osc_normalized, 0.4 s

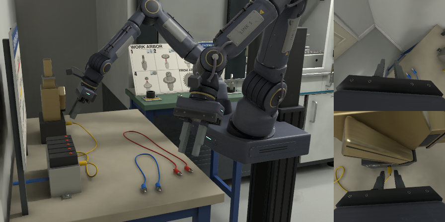R 623 -228 931, 50 0 -86, 1 -100 0, 26. L 421 426 1013, 38 32 -87, 65 -76 0, 25. Base. Camera 753 1159 1344, -34 -90 -28, -94 35 1

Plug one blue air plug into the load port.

[-0.170, 0.412, 0.167, -0.001, -0.006, 0.261, 0.53, -0.001, -0.002, 0.002, 0.000, 0.000, 0.000, 0.54, 0.000, 0.000, 0.000]
